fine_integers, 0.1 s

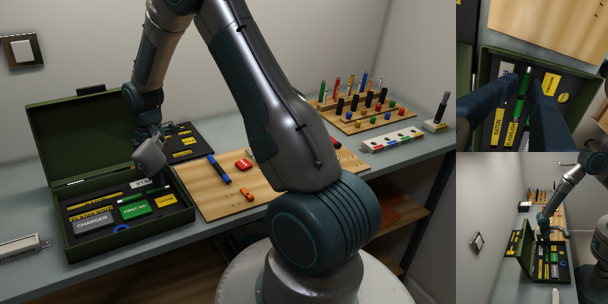R 526 111 911, -11 -3 -99, -99 -1 11, 26. Base. Camera -265 309 1572, 73 -37 -57, -44 -90 2
52590,11066,91096,21629,-21395,-781,2577,0,0,0

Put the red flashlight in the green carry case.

52649,6289,94490,20294,-22762,-895,2942,-1,-8,0
